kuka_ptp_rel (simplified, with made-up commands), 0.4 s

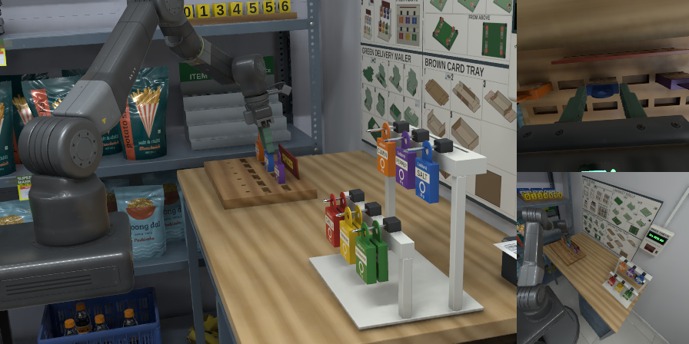R joints -50 59 56 -9 58 54, 569 460 95, 17 0 -98, 0 -100 0, 48. Torso joints 525. Base. Camera 200 -1248 504, 19 95 -27, 98 -21 -6

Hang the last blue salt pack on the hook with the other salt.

PTP_REL {A1 -0.07, A2 0.31, A3 -0.14, A4 -0.02, A5 -0.06, A6 0.10}
GRIP(7.7)
